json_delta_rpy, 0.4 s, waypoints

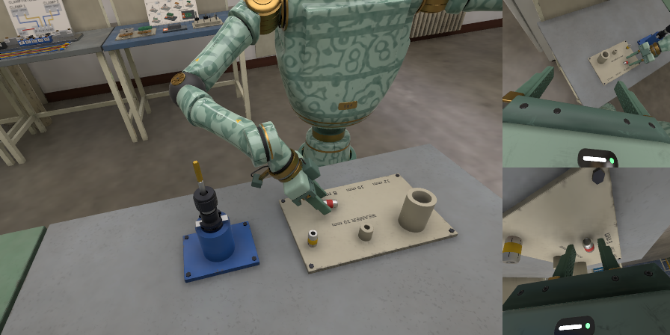R 498 -179 884, 6 60 -80, -100 10 -1, 40. L 437 225 1224, 56 -38 -73, -55 -84 2, 110. Base. Camera 943 -341 1363, -78 2 -62, 9 99 -9

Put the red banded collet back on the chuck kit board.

{"right": {"position": {"x": -3.3, "y": 4.7, "z": -6.5}}, "left": {"position": {"x": -0.1, "y": 0.0, "z": 0.2}}, "base": {"forward": 0.1, "left": 0.0, "turn_left": 0.0}}
